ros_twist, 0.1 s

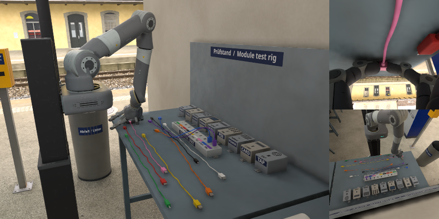R 340 390 6, -5 65 -76, -100 1 7, 10, tips 0 -19 155, 30 118 162, 0 14 158, -30 118 162. Base. Camera -35 -1163 554, 35 89 -28, 93 -38 -3

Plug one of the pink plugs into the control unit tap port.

twist: {linear: {x: 0.000, y: -0.001, z: 0.061}, angular: {x: 0.00, y: 0.00, z: 0.00}}
gripper: {position: 0.000}
thumb: {thumb_x: 0.000, thumb_y: 0.000, thumb_z: 0.000}
index: {index_x: 0.000, index_y: -0.021, index_z: 0.017}
middle: {middle_x: 0.000, middle_y: -0.016, middle_z: 0.003}
ring: {ring_x: 0.000, ring_y: -0.021, ring_z: 0.017}
cmd_vel: {linear: {x: 0.000, y: 0.000}, angular: {z: 0.00}}
